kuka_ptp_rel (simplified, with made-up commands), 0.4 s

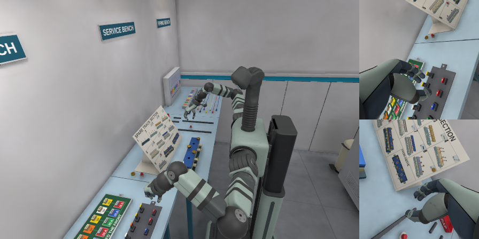R joints 165 82 39 112 71 -15 -82, 432 -369 147, 0 0 -100, 90 43 0, 32, tips 13 17 105, 20 61 105, 5 62 105, -8 34 55. L joints 146 84 63 112 78 -14 -83, 427 373 153, 0 0 -100, -90 43 0, 24, tips 13 -21 104, 19 -57 105, 5 -57 105, -8 -34 55. Torso joints 671. Base. Camera 143 886 842, 25 -84 -48, -97 -25 -6

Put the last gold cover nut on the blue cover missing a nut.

R: PTP_REL {A1 -0.05, A2 -0.03, A3 -0.02, A4 -0.07, A5 -0.06, A6 -0.02, A7 -0.04}
R: GRIP(32.0)
L: PTP_REL {A1 -2.11, A2 -5.89, A3 -0.65, A4 -2.10, A5 -4.30, A6 -1.11, A7 2.91}
L: GRIP(31.5)
L: SET_thumb({thumb_x 0.1, thumb_y 4.0, thumb_z 0.0})
L: SET_index({index_x 0.0, index_y -3.9, index_z 0.0})
L: SET_middle({middle_x 1.0, middle_y -3.9, middle_z 0.6})
